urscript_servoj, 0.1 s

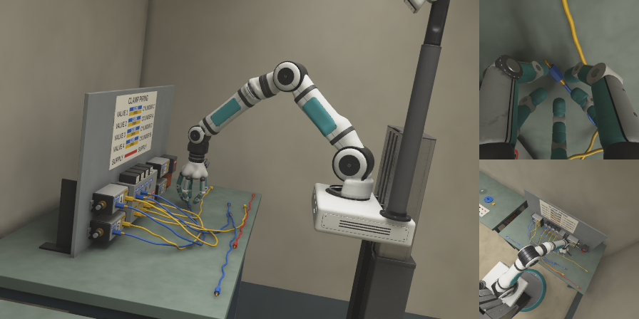R joints 18 41 94 -3 43 -127, 611 -194 41, 2 -5 -100, -35 93 -5, 40, tips 0 -35 147, 23 -8 147, 14 20 147, -14 20 147, -24 -8 147. Torso joints 702. Base. Camera 285 1620 565, 9 -98 -19, -98 -12 15
servoj([0.3218, 0.7109, 1.6419, -0.0601, 0.7558, -2.2107])
rq_move(191)
set_thumb([0.000, -0.035, 0.147])
set_index([0.023, -0.008, 0.147])
set_middle([0.014, 0.020, 0.147])
set_ring([-0.014, 0.020, 0.147])
set_little([-0.024, -0.008, 0.147])
set_torso([0.702])
set_base([0.000, 0.000, 0.0000])

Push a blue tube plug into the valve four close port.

servoj([0.3213, 0.7390, 1.6384, -0.0624, 0.7322, -2.2075])
set_middle([0.014, 0.019, 0.147])
set_little([-0.023, -0.008, 0.147])
